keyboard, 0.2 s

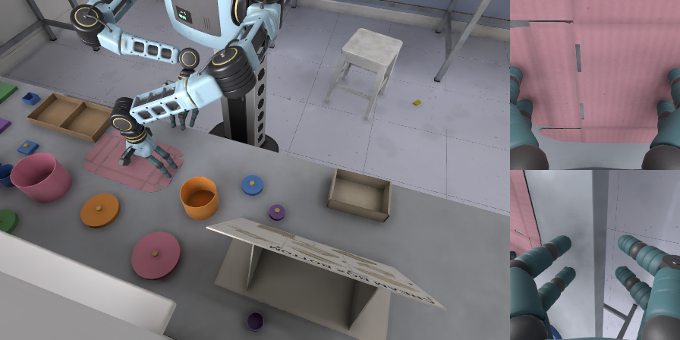R -260 774 731, -19 82 -54, 28 57 77, 44, tips 18 -30 131, 19 30 131, -19 30 131, -19 -29 131. L -337 772 554, 0 100 0, -93 0 37, 112, tips 18 75 126, 19 -75 126, -19 -75 126, -19 75 126. Base. Camera 781, -1 82 57, 100 1 0

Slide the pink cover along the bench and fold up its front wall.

R> a1 f2 s1 L> d14 w7
